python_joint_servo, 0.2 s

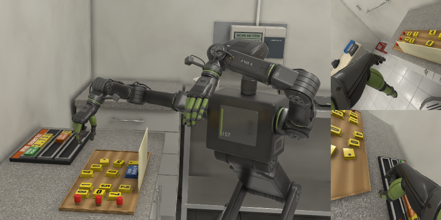R joints 122 93 -104 104 82 -73 19, 426 -500 56, 0 2 -100, 99 -13 -1, 27, tips 15 17 124, 15 76 125, 6 43 74, -10 41 66, -21 39 60. L joints 128 16 -83 95 92 -97 79, 426 -8 238, 0 0 -100, -100 0 0, 96, tips 15 12 123, 21 -106 124, 4 -106 125, -13 -107 122, -28 -104 102. Torso joints 278. Base. Camera 1713 714 671, -81 -53 -27, -55 83 3
right.servo_j([2.134, 1.627, -1.817, 1.813, 1.428, -1.272, 0.328])
right.gripper.move(0.027)
right.move_thumb(0.015, 0.017, 0.124)
right.move_index(0.015, 0.076, 0.125)
right.move_middle(0.006, 0.043, 0.074)
right.move_ring(-0.010, 0.041, 0.066)
right.move_little(-0.021, 0.039, 0.060)
left.servo_j([2.234, 0.287, -1.450, 1.659, 1.600, -1.695, 1.376])
left.gripper.move(0.096)
left.move_thumb(0.015, 0.012, 0.123)
left.move_index(0.021, -0.106, 0.124)
left.move_middle(0.004, -0.106, 0.125)
left.move_ring(-0.013, -0.107, 0.122)
left.move_little(-0.028, -0.104, 0.102)
torso.move(0.278)
base.move(0.000, 0.000, 0.000)

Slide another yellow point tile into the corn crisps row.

right.servo_j([2.087, 1.529, -1.818, 1.795, 1.581, -1.192, 0.137])
right.move_middle(0.007, 0.043, 0.073)
right.move_ring(-0.010, 0.041, 0.065)
right.move_little(-0.021, 0.039, 0.059)
